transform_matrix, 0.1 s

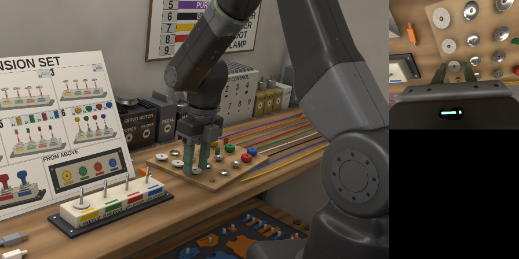R 509 125 32, 0 0 -100, 53 -85 0, 41. Base. Camera -448 431 492, 90 -28 -34, -25 -96 11
matrix: 0.847 0.531 -0.001 0.509 0.531 -0.847 -0.002 0.125 -0.002 0.001 -1.000 0.032; gripper: 0.041
base: 0.000 0.000 0.000

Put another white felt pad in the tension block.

matrix: 0.847 0.531 -0.001 0.509 0.531 -0.847 -0.001 0.125 -0.001 0.001 -1.000 0.032; gripper: 0.016
